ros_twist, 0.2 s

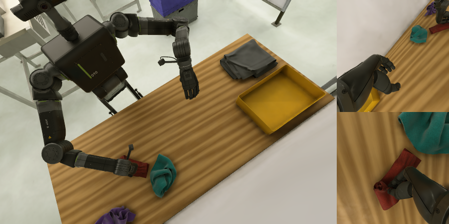R 423 -276 835, -66 -35 -67, 59 31 -75, 0, tips 15 36 125, 22 51 126, 4 51 125, -12 47 121, -27 49 109. L 464 227 1068, 0 0 -100, -85 53 0, 45, tips 15 -17 125, 21 -77 125, 4 -77 125, -13 -76 121, -27 -79 109. Base. Camera 767 -75 1786, -37 20 -91, 70 70 -14

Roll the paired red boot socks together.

right_twist: {linear: {x: 0.015, y: 0.005, z: -0.010}, angular: {x: 0.20, y: -0.37, z: 0.00}}
right_gripper: {position: 0.000}
right_thumb: {thumb_x: 0.002, thumb_y: -0.038, thumb_z: 0.007}
right_index: {index_x: 0.001, index_y: 0.039, index_z: 0.008}
right_middle: {middle_x: -0.001, middle_y: 0.032, middle_z: 0.003}
right_ring: {ring_x: -0.005, ring_y: 0.036, ring_z: 0.005}
right_little: {little_x: -0.010, little_y: 0.030, little_z: 0.010}
left_twist: {linear: {x: 0.002, y: 0.001, z: -0.001}, angular: {x: 0.00, y: 0.00, z: 0.00}}
left_gripper: {position: 0.044}
left_thumb: {thumb_x: 0.000, thumb_y: 0.000, thumb_z: 0.000}
left_index: {index_x: 0.000, index_y: 0.000, index_z: 0.000}
left_middle: {middle_x: 0.000, middle_y: 0.000, middle_z: 0.000}
left_ring: {ring_x: 0.000, ring_y: 0.000, ring_z: 0.000}
left_little: {little_x: 0.000, little_y: 0.000, little_z: 0.000}
cmd_vel: {linear: {x: 0.000, y: 0.000}, angular: {z: 0.00}}
